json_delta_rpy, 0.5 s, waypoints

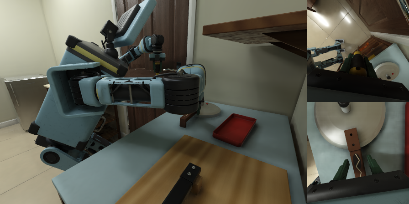R 551 -111 46, 19 18 -96, 69 -72 0, 54. L 428 253 229, -2 -1 -100, 97 -24 -1, 33. Base. Camera 248 -761 349, 13 93 -33, 99 -15 -3

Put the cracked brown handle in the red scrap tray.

{"right": {"position": {"x": 0.3, "y": 0.4, "z": -3.0}, "rotation": {"roll": 0.0, "pitch": -0.1, "yaw": 0.0}, "grip": 0.13}, "left": {"position": {"x": 0.1, "y": -0.2, "z": 0.4}, "grip": 0.00}, "base": {"forward": 0.0, "left": -0.1, "turn_left": 0.0}}
